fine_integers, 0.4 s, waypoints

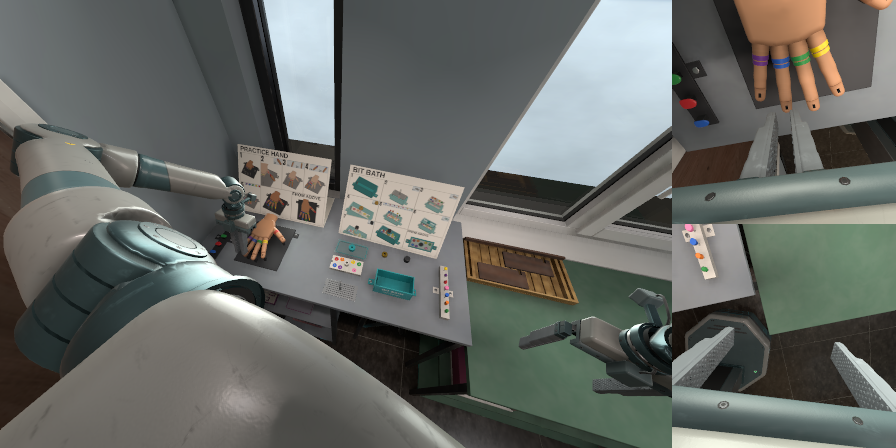R 445 -320 244, 1 0 -100, 0 -100 0, 128. L 273 598 78, -28 -5 -96, 27 -96 -3, 17. Base. Head 35 52. Camera 116 44 815, 50 35 -79, 58 -82 0
44506,-32046,24392,31391,-5,128,12800,27284,59830,7780,30728,4241,-4426,1680,0,0,0,6137,9085

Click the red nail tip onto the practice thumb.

44475,-32070,24397,31397,-4,138,12800,26452,65147,9806,27810,12961,-2684,2580,-5,-2,2,6134,9085
